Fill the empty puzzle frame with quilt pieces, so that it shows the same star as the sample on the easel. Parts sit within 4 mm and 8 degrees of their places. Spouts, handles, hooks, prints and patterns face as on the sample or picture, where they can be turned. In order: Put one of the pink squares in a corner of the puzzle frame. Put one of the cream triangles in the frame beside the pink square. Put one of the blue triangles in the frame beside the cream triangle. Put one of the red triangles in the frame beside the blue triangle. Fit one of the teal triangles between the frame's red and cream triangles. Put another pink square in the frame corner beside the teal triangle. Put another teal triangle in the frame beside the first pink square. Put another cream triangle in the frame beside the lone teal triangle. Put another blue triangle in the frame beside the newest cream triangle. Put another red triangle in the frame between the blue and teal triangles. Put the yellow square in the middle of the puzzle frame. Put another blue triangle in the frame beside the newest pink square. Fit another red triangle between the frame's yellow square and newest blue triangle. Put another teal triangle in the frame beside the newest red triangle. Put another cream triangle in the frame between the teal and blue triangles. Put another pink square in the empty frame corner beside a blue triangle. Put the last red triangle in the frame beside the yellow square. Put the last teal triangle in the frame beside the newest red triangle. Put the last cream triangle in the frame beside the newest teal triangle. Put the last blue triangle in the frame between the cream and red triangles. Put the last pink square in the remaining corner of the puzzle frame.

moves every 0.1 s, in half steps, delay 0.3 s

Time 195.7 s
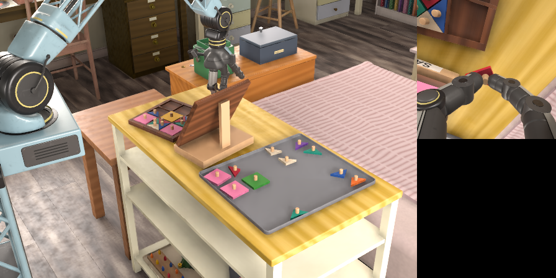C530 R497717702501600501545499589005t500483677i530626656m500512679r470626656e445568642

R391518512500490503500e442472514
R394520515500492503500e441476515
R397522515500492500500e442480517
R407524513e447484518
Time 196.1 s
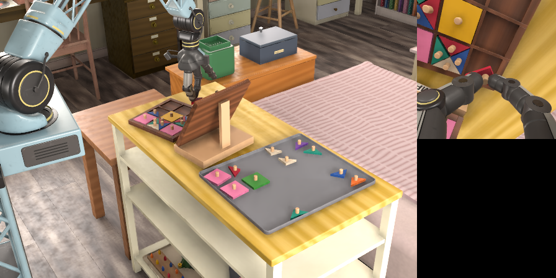C530 R473719704501600500535500594005t500483677i530626656m500512679r470626656e434562645

R421522510e454490516
R442522508e463494515
R462520508e473498510
R480516503e483498506
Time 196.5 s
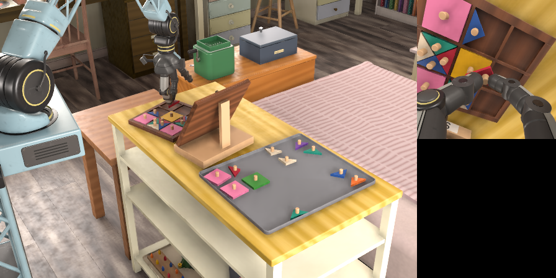C530 R452723707501600500531500595005t500483677i530626656m500512679r470626656e424559649

R493512502500498503500e489496503
Re492494500
hold
R503504500
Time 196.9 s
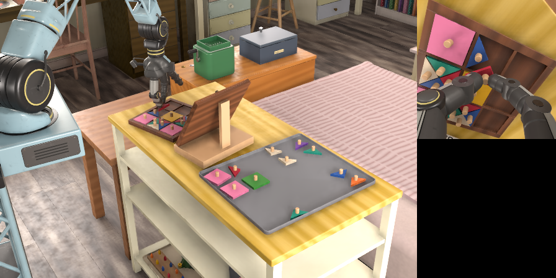C530 R445726708501600500531500595005t500483677i530626656m500512679r470626656e419560652

hold
R503504500
R503512500499502499500
R501520499497502497500
R500524500497500497500
